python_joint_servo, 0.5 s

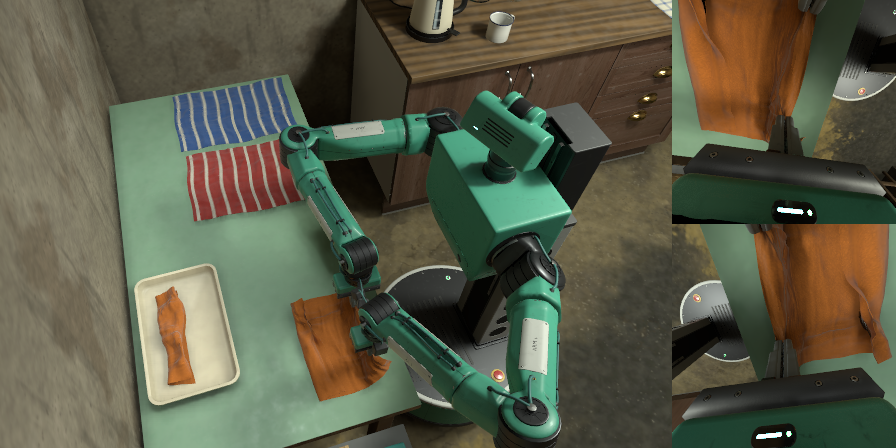R joints 92 9 -90 109 91 -88 11, 430 80 858, 0 3 -100, 100 -3 0, 2. L joints 119 53 -122 130 100 -71 -20, 435 220 860, -1 -5 -100, -100 2 1, 2. Torso joints 498. Base. Camera 721 729 2139, -20 -56 -80, -95 31 2
right.servo_j([1.606, 0.163, -1.579, 1.901, 1.591, -1.532, 0.194])
right.gripper.move(0.002)
left.servo_j([2.082, 0.922, -2.126, 2.267, 1.740, -1.235, -0.354])
left.gripper.move(0.002)
torso.move(0.498)
base.move(0.000, 0.000, 0.000)

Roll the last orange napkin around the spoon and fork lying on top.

right.servo_j([1.664, 0.167, -1.509, 1.780, 1.685, -1.602, 0.075])
right.gripper.move(0.000)
left.servo_j([2.143, 0.881, -2.072, 2.125, 1.897, -1.324, -0.479])
